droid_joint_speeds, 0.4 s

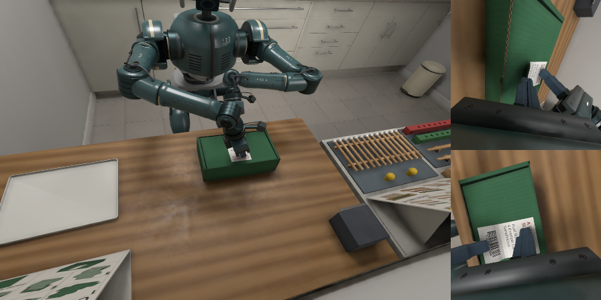R joints 99 15 -99 76 -70 67 -30, 520 35 96, 2 35 -93, 100 -3 1, 0. L joints 88 24 -92 129 41 -98 9, 435 34 106, 72 -3 -69, 69 -3 72, 0. Torso joints 242. Base. Camera 957 -220 712, -59 25 -77, 27 96 10

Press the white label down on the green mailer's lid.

[0.00, 0.00, 0.00, 0.00, 0.00, 0.00, 0.00, 1.00, 0.02, 0.00, 0.03, 0.01, 0.03, -0.02, 0.00, 0.91, 0.000, 0.000, 0.000, 0.000]
